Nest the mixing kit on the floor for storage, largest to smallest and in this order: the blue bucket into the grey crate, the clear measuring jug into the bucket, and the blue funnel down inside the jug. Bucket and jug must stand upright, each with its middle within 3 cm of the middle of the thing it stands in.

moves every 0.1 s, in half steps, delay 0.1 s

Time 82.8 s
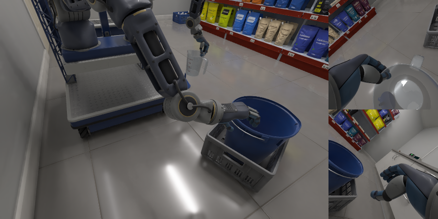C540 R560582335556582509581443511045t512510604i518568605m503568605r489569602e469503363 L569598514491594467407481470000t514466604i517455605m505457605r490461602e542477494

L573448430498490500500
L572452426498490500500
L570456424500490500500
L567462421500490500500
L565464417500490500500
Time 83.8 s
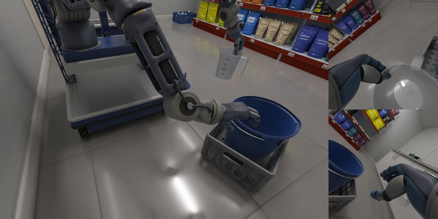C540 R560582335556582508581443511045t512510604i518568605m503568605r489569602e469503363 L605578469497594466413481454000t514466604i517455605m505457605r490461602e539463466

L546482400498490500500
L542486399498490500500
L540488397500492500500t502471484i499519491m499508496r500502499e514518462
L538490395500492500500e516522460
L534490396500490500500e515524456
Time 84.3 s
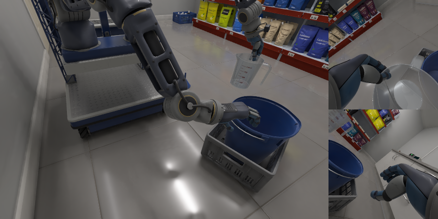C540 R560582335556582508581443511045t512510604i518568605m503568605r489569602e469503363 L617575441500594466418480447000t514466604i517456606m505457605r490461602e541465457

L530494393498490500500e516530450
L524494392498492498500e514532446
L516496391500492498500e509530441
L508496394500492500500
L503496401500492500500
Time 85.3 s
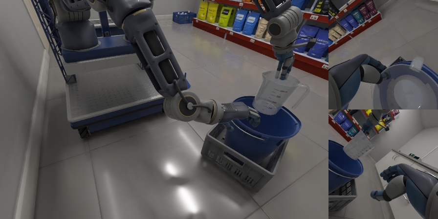C540 R560582335556582508581443511045t512510604i518568605m503568605r489569602e469503363 L624574395505594466425481437000t513466604i518456606m504457605r490461602e544478432

hold
hold
hold
hold
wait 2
L500502502500506500500
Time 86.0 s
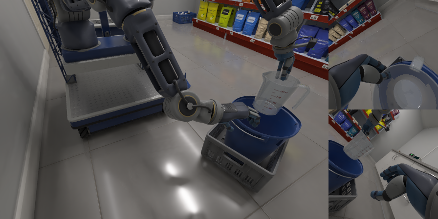C540 R560582335556582508581443511045t512510604i518568605m503568605r489569602e469503363 L624574395505594466425481437000t513466604i518456606m504457605r490461602e544478431

L502510502498512500500
L502518502498518500500
L502528500496524497500m500507497
L502556500496522497500e523536508
L502584502498516500500
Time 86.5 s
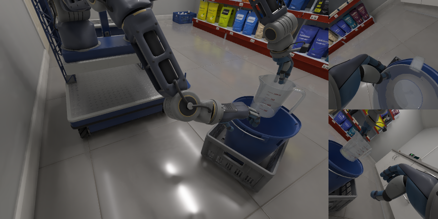C540 R560582335556582508581443511045t512510604i518568605m503568605r489569602e469503363 L624580395500593464416481449000t513466604i518456606m504457605r490461602e546480433

L502598502498508500500
L500598500
L498600500
L498600502
L500600502e510586477
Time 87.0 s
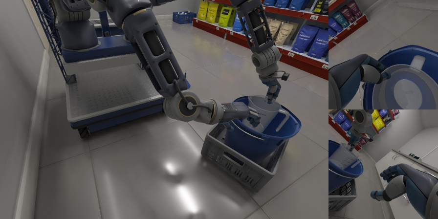C540 R560582335556582508581443511045t512510604i518568605m503568605r489569602e469503363 L624607395498593463413480454000t513466604i518456606m504457605r490461602e551498427

L500598500e510592485
L500596502
L498592500
L498578500
L500560500
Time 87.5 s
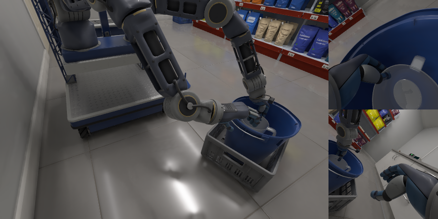C540 R560582335556582508582443511045t512510604i518568605m503568605r489569602e469503363 L624634395498593463413480454000t513466604i518456606m504457605r490461602e553522423

L500544502
L500534502
L500524500
L500518500
L498510500
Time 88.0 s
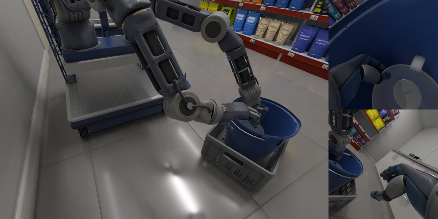C540 R560582335556582508581443511045t512510604i518568605m503568605r489569602e469503363 L624645395499593463413481454000t513466604i518456606m504457605r490461602e552536424

L500502502t502477489i499514493m500506497
Lt500492497i500505498m500502499r500501500
Lt500501500i501499500m500499500r500499500
Lt500503500i502497500m500497500r500496500
Lt500504500i501495500m500495500r500495500
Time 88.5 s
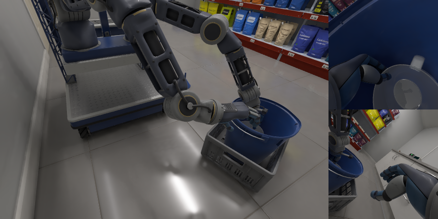C540 R560582335556582508581443511045t512510604i518568605m503568605r489569602e469503363 L624647395499593463413481454000t513468605i517454606m505456605r490461602e552538424

Lt500512499i501487500m500488499r500484501
Lt500510500m499488500r500487500
Li500493500r500492499
Lr500494500
Li500501500m500499500
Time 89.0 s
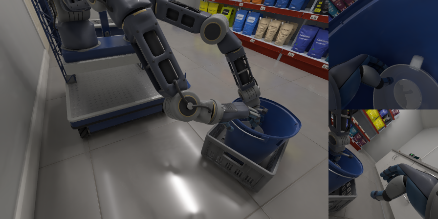C540 R560582335556582508581443511045t512510604i518568605m503568605r489569602e469503363 L624647395499593463413480454024t513479604i518442606m504442605r489446602e552538424

hold
hold
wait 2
L500498498
hold
hold
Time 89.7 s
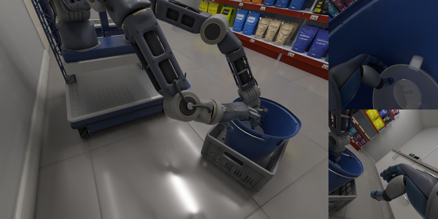C540 R560582335556582508581443511045t512510604i518568605m503568605r489569602e469503363 L624647395499593463413480454025t513479605i518443606m504442605r489442602e552538425

L498496500
hold
hold
L500480502
L499458504
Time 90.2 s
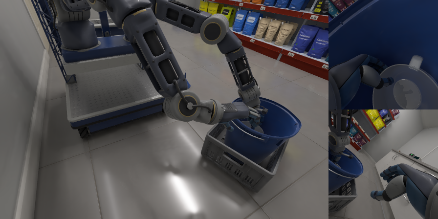C540 R560582335556582508581443511045t512510604i518568605m503568605r489569602e469503363 L624646395498593463413480454025t513479605i518443606m504442605r489442602e552538424

L500432502
L496414499e503410492
L495396495e500398498
L493388493e496396501
L493386491e492398511
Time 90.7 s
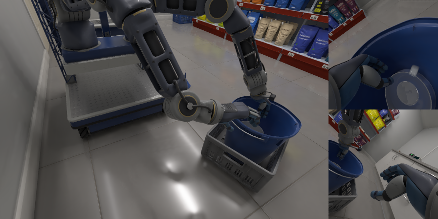C540 R560582335556582508581443511045t512510604i518568605m503568605r489569602e469503363 L624625394499593463413481454025t513479605i518443606m504442605r489442602e552518422

L491388495e491404519
L490392511500496500500e485406520
L487404530502492498500i500499500e478412515
L482444564503484496500e469436489
L476486591501478494500r500499500e463470452
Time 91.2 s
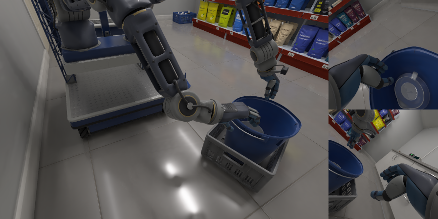C540 R560582335556582508581443511045t512510604i518568605m503568605r489569602e469503363 L621597398502593464415482450025t513479605i518442606m504442605r489442602e548491425

L472508603501476494500e457506421
L472514603501476494500t500501500m500499500e459532413
L472518603503474492500e465550422
L470518607503474492500i500499500r500499500e476554442
L466518604503474492500
